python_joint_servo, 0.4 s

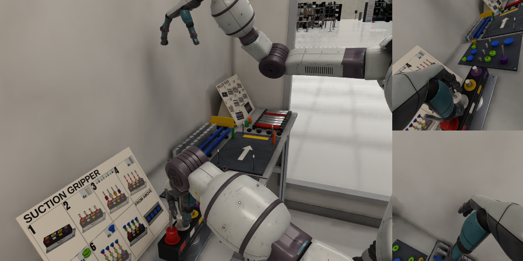R joints 97 11 -34 76 33 -111 31, 835 -53 582, 0 0 -100, 100 0 0, 119, tips 21 -14 152, 30 130 154, 6 130 155. L joints 27 52 -7 106 69 -74 -19, 625 393 113, -2 -1 -100, -79 61 1, 29, tips 21 -34 153, 35 -82 155, 9 -83 154. Torso joints 542. Base. Camera 262 1032 670, 40 -84 -36, -91 -42 -4
right.servo_j([1.691, 0.184, -0.597, 1.321, 0.580, -1.931, 0.549])
right.gripper.move(0.119)
right.move_thumb(0.021, -0.014, 0.152)
right.move_index(0.030, 0.130, 0.154)
right.move_middle(0.006, 0.130, 0.155)
left.servo_j([0.479, 0.907, -0.130, 1.851, 1.199, -1.289, -0.336])
left.gripper.move(0.029)
left.move_thumb(0.021, -0.034, 0.153)
left.move_index(0.035, -0.082, 0.155)
left.move_middle(0.009, -0.083, 0.154)
torso.move(0.542)
base.move(0.000, 0.000, 0.000)

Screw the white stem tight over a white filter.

left.servo_j([0.419, 0.787, -0.104, 2.042, 0.568, -1.455, 0.518])
left.gripper.move(0.031)
left.move_thumb(0.021, -0.033, 0.153)
left.move_index(0.034, -0.084, 0.155)
left.move_middle(0.009, -0.084, 0.154)
